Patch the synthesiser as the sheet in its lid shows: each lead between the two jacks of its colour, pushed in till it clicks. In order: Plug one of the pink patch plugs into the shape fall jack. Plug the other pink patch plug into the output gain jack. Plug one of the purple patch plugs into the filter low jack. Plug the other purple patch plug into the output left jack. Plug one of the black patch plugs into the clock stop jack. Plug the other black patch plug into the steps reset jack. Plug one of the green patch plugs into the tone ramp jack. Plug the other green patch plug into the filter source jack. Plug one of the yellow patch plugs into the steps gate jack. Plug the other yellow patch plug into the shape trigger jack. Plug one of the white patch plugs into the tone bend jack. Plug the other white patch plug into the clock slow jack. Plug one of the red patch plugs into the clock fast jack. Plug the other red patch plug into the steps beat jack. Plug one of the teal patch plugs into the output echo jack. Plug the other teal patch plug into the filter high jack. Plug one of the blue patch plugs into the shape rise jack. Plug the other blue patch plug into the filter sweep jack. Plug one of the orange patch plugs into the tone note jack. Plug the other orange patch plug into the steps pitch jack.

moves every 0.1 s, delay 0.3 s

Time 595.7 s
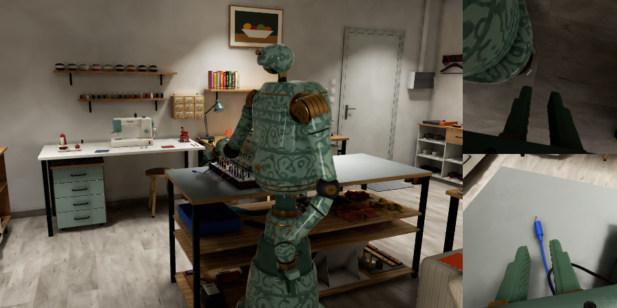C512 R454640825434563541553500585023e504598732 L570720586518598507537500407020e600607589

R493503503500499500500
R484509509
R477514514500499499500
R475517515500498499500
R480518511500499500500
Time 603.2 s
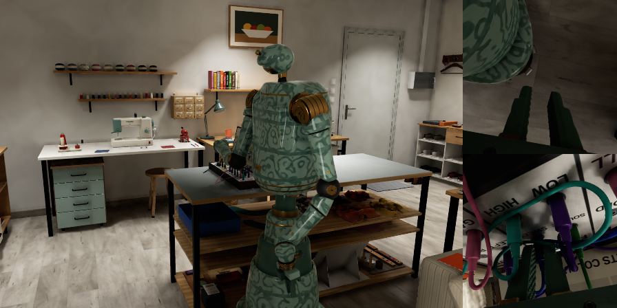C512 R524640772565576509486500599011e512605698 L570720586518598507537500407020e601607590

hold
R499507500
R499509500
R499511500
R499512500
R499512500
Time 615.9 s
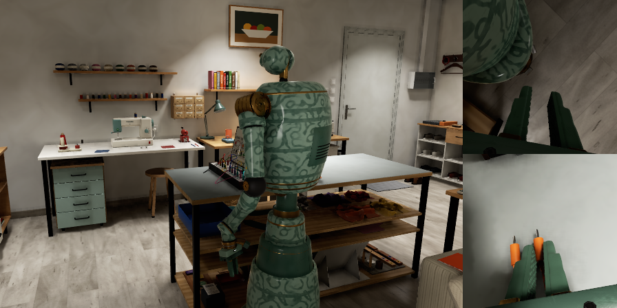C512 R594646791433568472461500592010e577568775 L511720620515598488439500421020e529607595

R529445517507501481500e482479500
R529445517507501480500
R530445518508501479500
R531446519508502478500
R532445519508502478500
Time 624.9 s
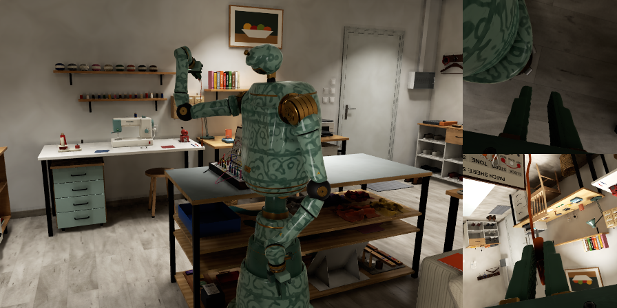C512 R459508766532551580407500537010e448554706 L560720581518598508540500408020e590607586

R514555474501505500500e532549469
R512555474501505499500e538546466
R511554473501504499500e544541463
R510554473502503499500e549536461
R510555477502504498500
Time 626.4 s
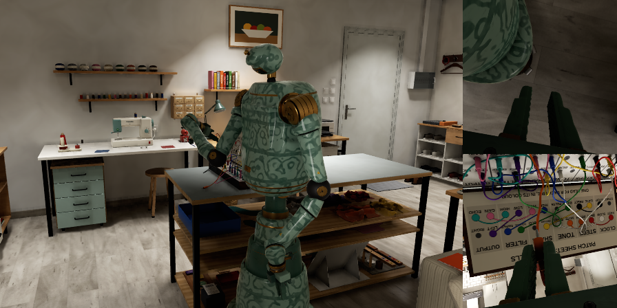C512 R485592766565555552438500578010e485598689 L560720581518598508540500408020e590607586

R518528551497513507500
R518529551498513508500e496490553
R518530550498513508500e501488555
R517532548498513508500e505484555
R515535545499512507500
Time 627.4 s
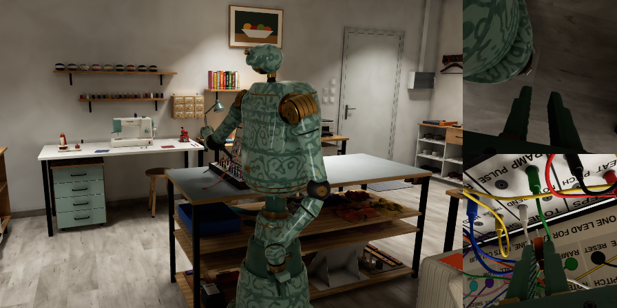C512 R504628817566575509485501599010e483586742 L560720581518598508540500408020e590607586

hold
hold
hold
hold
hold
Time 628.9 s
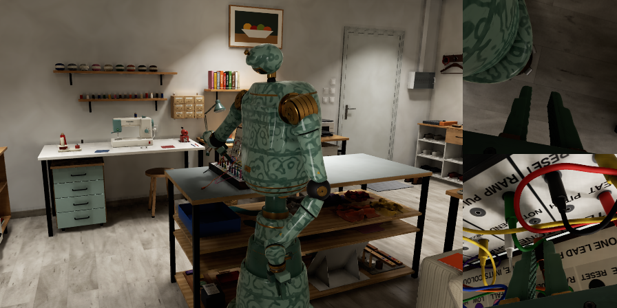C512 R504635819565576509486500599010e485585744 L560720581518598508540500408020e590607586

R500504500
R501504500
R501505500
R500505500
R500505500
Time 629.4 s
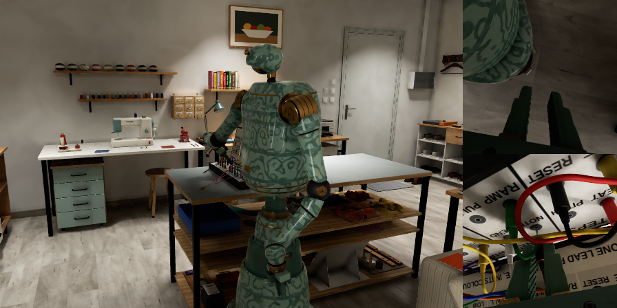C512 R504637819565576509486500599010e486585745 L560720581518598508540500408020e590607586

R500506500
R500507500
R500508500
R500508500
R500510500
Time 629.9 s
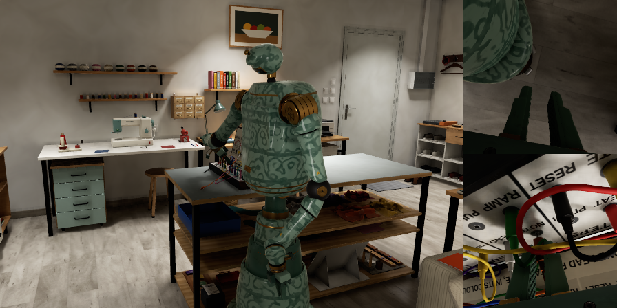C512 R504639819565576509486500599010e486585745 L560720581518598508540500408020e590607586

R500511500
R499513500
R499515500
R500501502500500501500
R500497501500500501500
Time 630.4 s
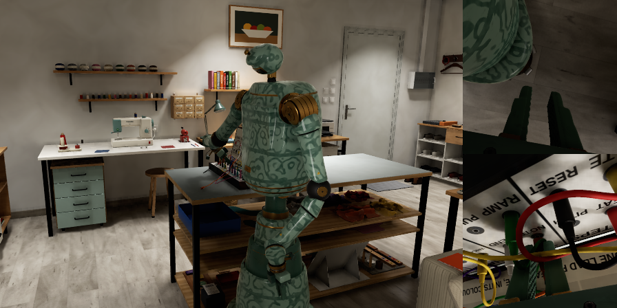C512 R504640819566575509487500599010e487585746 L560720581518598508540500408020e590607586

hold
hold
hold
hold
R500501500501499500500
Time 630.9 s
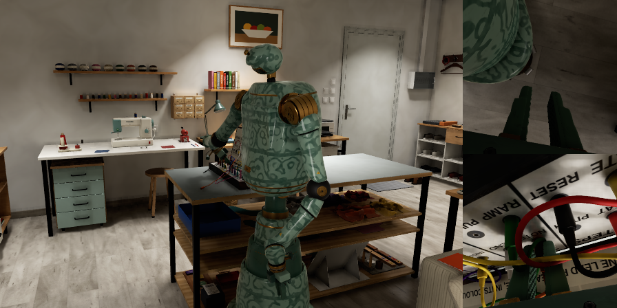C512 R504641819565576508487500599010e487585746 L560720581518598508540500408020e591607586

R500504500
R500504500500500500500
hold
hold
hold
R500500501500500500500
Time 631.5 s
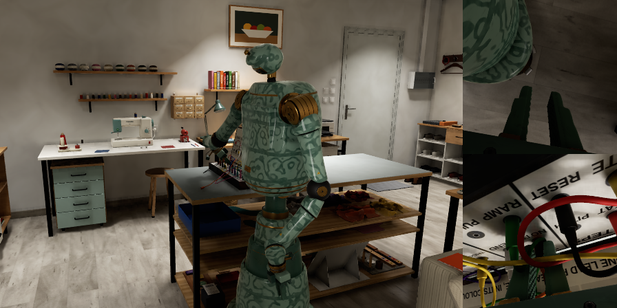C512 R504641819565576509486500599010e487585746 L560720581518598508540500408020e590607586

hold
hold
hold
R500500500500500500500
hold
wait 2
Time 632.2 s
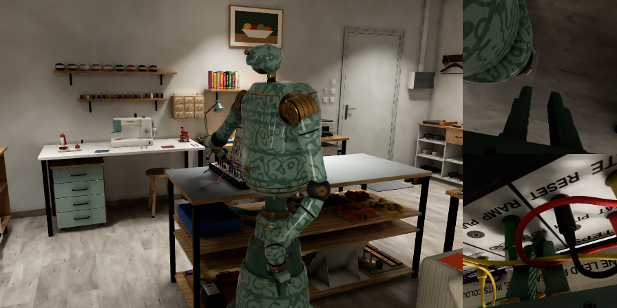C512 R504641819565576508487501599010e487585746 L560720581518598508540500408020e590607586

R500500500500500500510
hold
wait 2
R500500499500500500503
R495495499501499500500
R488488499501499501500
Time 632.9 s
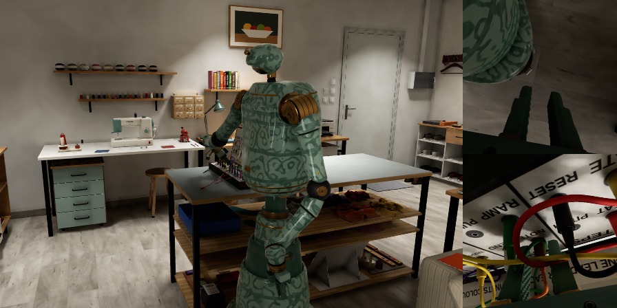C512 R504641819565576508487501599020e487585746 L560720581518598508540500408020e590607586

R478477497501499501500
R467463495500498502500
R465458490499492506500
R472460487497484512500
R479469482495478516500
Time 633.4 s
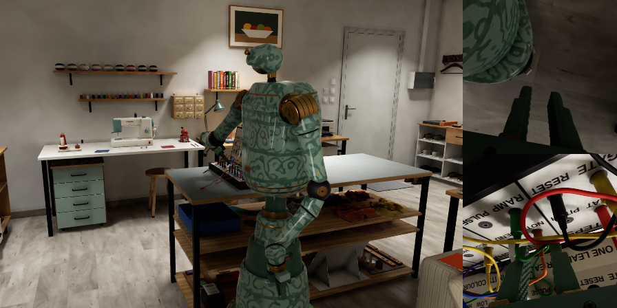C512 R495631818563577510484500599023e480582743 L560720581518598508540500408020e590607586

R484478479493477517500e489506472
R486488473491478518500
R486497466489480518500
R486506459487481518500
R486514452484482519500
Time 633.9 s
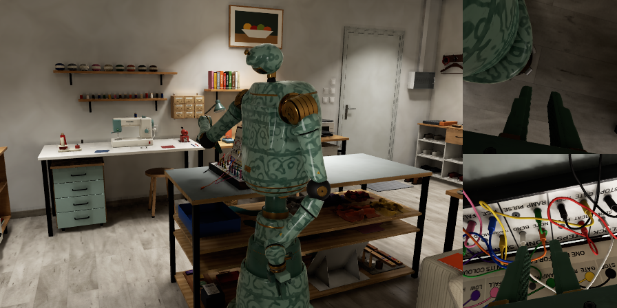C512 R484616807532593520449499586023e471584726 L560720581518598508540500408020e590607586

R486519447482484519500e484490479
R486523445481486518500
R487525445479487517500
R487527445477488517500
R488528446477489516500
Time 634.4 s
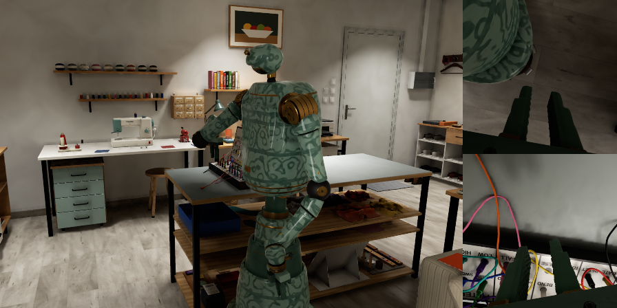C512 R476624781495600496424499565023e463580713 L560720581518598508540500408020e591607586

R489527447476491516500
R491523454478493513500
R494518466484495510500e502501506
R497511479490497506500
R499504492
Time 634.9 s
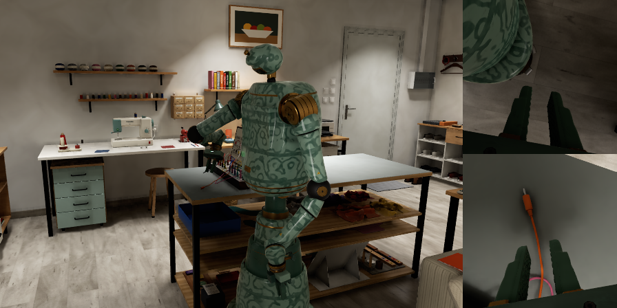C512 R470638753472584454414499550023e458574714 L560720581518598508540500408020e591607586

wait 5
R501500500
hold
hold
hold
R497503496
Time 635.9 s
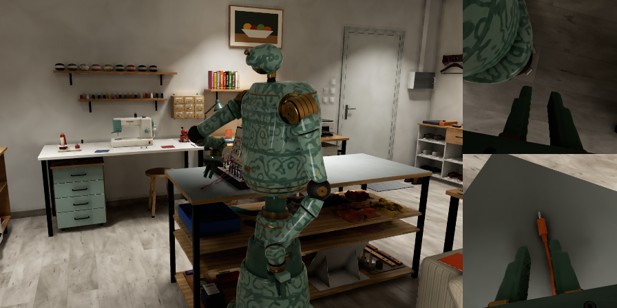C512 R470641747470578446412499548023e459574714 L560720581518598508540500408020e591607586

R492509490
R488514485500499500500
R486517483
R489519486
R495518491
R498515495
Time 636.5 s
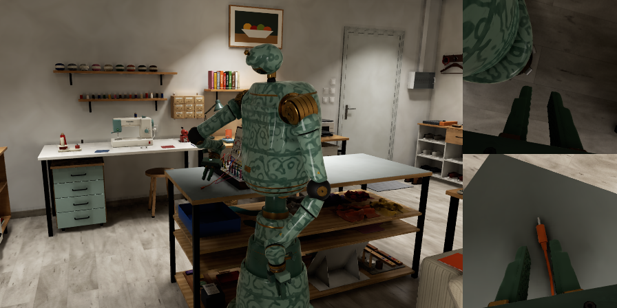C512 R466646743470578445412499547023e460577708 L560720581518598508540500408020e591607586

R499510498500500500477
R500505499
R500502499
hold
R500501499
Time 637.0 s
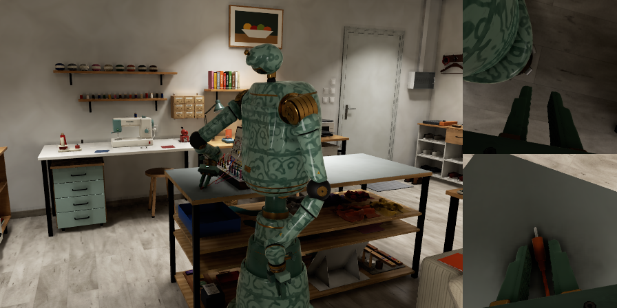C512 R463653739470578445412500547011e462581705 L560720581518598508540500408020e591607586

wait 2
R501490502501500499500
R504478507504499497500
R511467520510498494500
R518460533517498491500
R522462542522497488500
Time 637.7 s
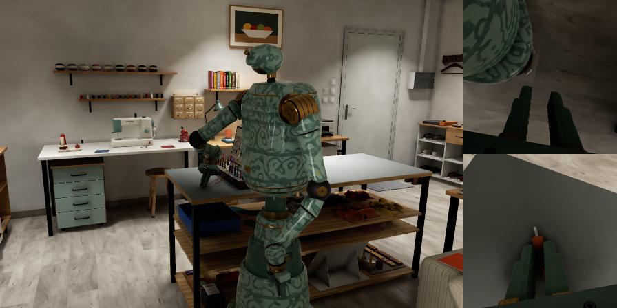C512 R464649740472581448412500547011e460578705 L560720581518598508540500408020e591607586

R525466547525497487500e510514493
R526469550526498486500e517522496
R525470551527500486500
R524471552527502487500
R523471553527504487500
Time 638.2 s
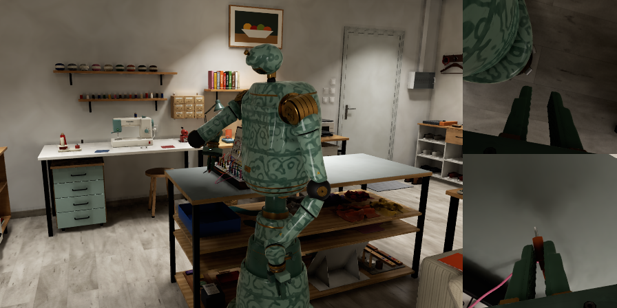C512 R476629763493599484410500543011e462581702 L560720581518598508540500408020e591607586

R520472554525507486500
R519475555524511485500e529522523
R520485557523514485500e534522527
R521497558522515485500
R522510558520515485500
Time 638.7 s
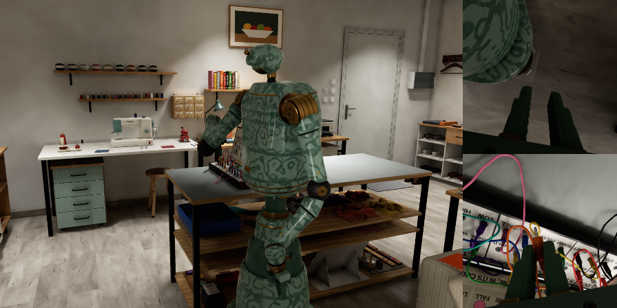C512 R487614792520593530415501553011e475593709 L560720581518598508540500408020e590607586

R522521556518514485500
R520532550514513486500
R516538540511511489500
R511535524507506493500
R506528510503502497500
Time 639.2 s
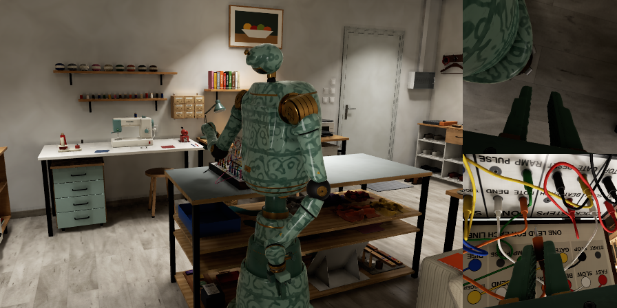C512 R497622822555569547434501575011e490597729 L560720581518598508540500408020e590607586

R502515503
R501505501
hold
hold
hold
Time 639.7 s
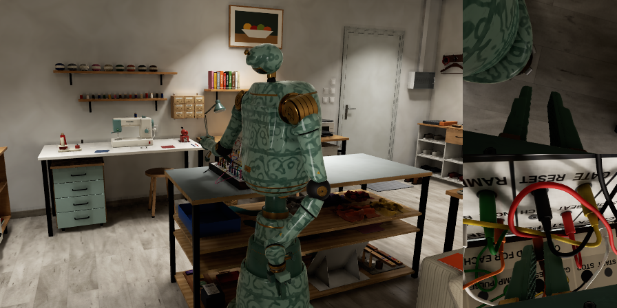C512 R500634829562562548439500579011e494596736 L560720581518598508540500408020e590607586

R500502500
R500504501
R500504501
R500504500
R500505500
R500506500
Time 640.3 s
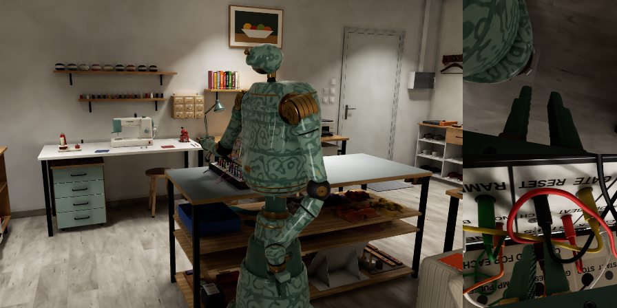C512 R500635829562562548439500579011e494595736 L560720581518598508540500408020e590607586

R500506500
R500506499
R500507499
R500508500
R500510500
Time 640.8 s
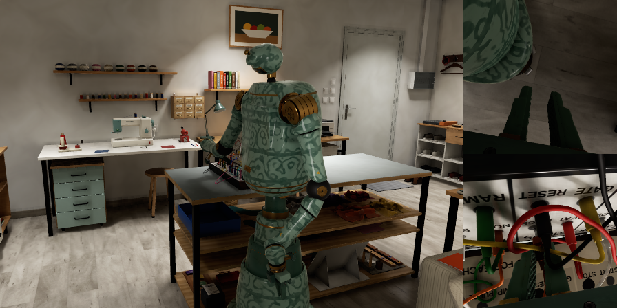C512 R500637829562562548439500579011e494595737 L560720581518598508540500408020e590607586

R500511500
R500513500
R500514500
R500515499
R500501501500500500500
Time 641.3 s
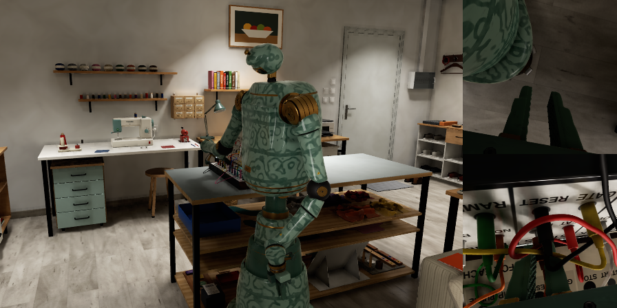C512 R500639829562562548439500579011e494595738 L560720581518598508540500408020e590607586

R500501500499499501500
hold
R500501500501499499500
hold
hold
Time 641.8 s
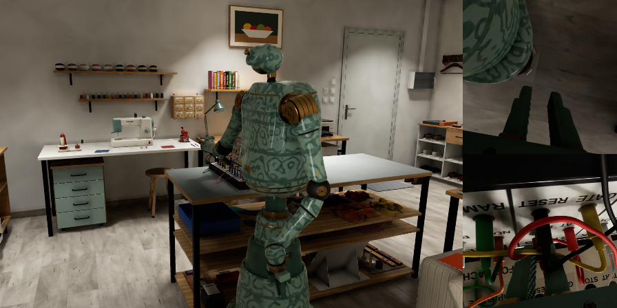C512 R500639829562563547439500580011e494595737 L560720581518598508540500408020e590607586

R500504499500499500500
R500507499
R500508499
R500508499500499500500
hold
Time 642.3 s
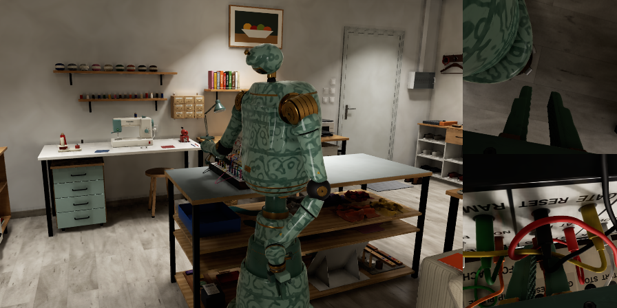C512 R500639829562563547439500580011e494595738 L560720581518598508540500408020e590607586

hold
R500506499
R500505499499499500510
R500504499499499500506
hold
hold
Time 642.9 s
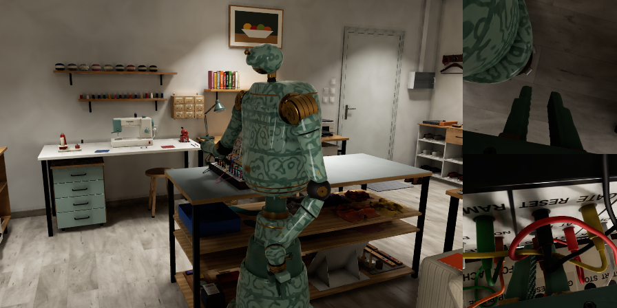C512 R500639829562562548439500579011e494595737 L560720581518598508540500408020e590607586

R500503499499500500500
R500499499496500504500
R500495498493500508500
R501492498492500510500
R500491499493500509500
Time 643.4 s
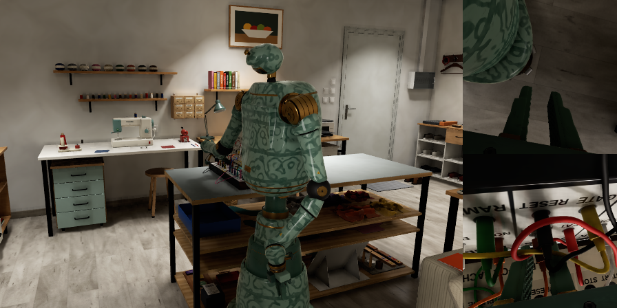C512 R500639829560566546439500579017e494595737 L560720581518598508540500408020e590607586

R500494500496500506500
hold
hold
R500499500500500499483
hold
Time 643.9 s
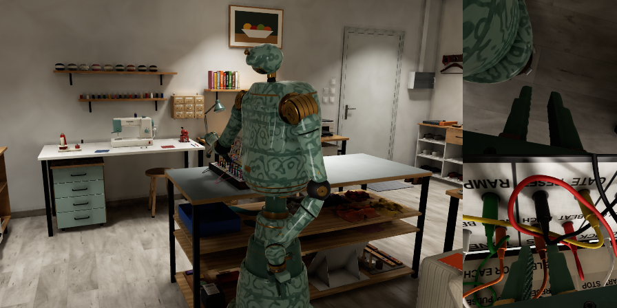C512 R500636829550577539439500579017e492594737 L560720581518598508540500408020e590607586

hold
hold
hold
hold
R500501500
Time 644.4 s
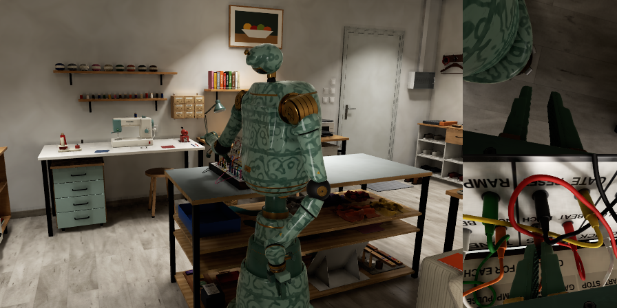C512 R500636829551577539439500579005e492594737 L560720581518598508540500408020e590607586

R501503500
R501505500
R500508500
R500510500
R500512500
R500514499
R500516499
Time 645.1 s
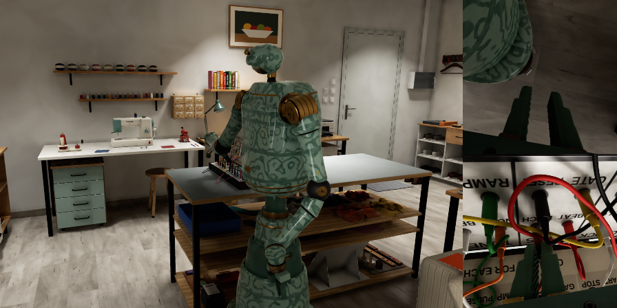C512 R500636829552576540439500579005e492594738 L560720581518598508540500408020e590607586

R500518499
R500502502499500500500
R500501502
hold
hold
